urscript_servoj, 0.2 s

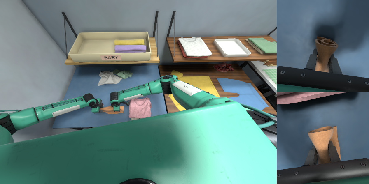R joints 54 3 -103 80 55 -67 4, 432 113 19, 0 9 -100, -99 14 1, 27. L joints 51 50 -96 100 58 -57 -38, 449 256 18, -1 -9 -100, 99 -13 0, 27. Torso joints 793. Base. Camera 121 -10 807, 49 -9 -87, -18 -98 0
servoj([0.9413, 0.0568, -1.7921, 1.3952, 0.9649, -1.1679, 0.0764]) # right
rq_move(193) # right
servoj([0.8821, 0.8689, -1.6806, 1.7456, 1.0116, -0.9902, -0.6665]) # left
rq_move(193) # left
set_torso([0.793])
set_base([0.000, 0.000, 0.0000])

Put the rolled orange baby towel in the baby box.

servoj([0.9624, 0.0688, -1.7785, 1.4461, 0.9727, -1.2018, 0.0966]) # right
rq_move(194) # right
servoj([0.9041, 0.8931, -1.6692, 1.7921, 1.0252, -1.0230, -0.6609]) # left
rq_move(194) # left
set_base([0.000, 0.000, -0.0002])
